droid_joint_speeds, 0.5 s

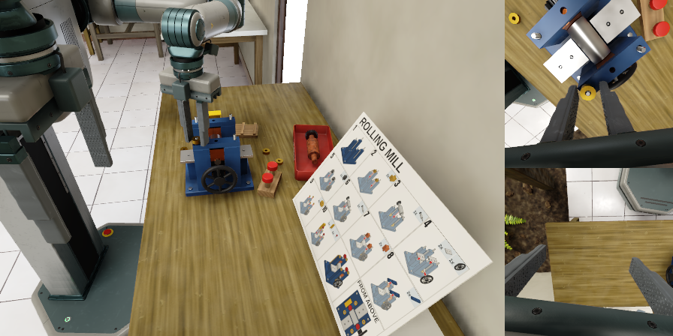R joints 11 110 6 125 -64 93 -145, 369 -477 1139, 0 0 -100, 0 100 0, 128. L joints 87 3 -83 109 89 -97 -7, 444 -105 978, 0 0 -100, 92 -39 0, 33. Torso joints 701. Base. Camera 593 -789 1424, -1 79 -62, 100 2 0

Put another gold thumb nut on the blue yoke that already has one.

[0.00, 0.00, 0.00, 0.00, 0.00, 0.00, 0.00, 0.00, 0.16, 0.07, 0.10, -0.08, 0.18, -0.06, 0.31, 0.75, 0.000, 0.000, 0.000, 0.000]
